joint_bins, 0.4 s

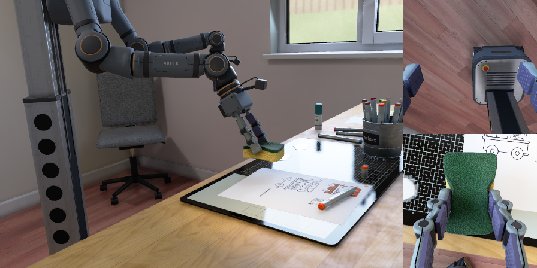R joints 8 28 76 11 -59 35, 546 -474 832, 41 -29 -86, -59 -81 0, 43. L joints 21 0 78 0 -99 0, 532 216 869, 0 0 -100, 0 -100 0, 106. Torso joints 819. Camera 327 -1429 1109, 7 97 -24, 99 -9 -6

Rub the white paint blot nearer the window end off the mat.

128 127 129 126 125 128 102 128 128 128 128 128 128 255 128
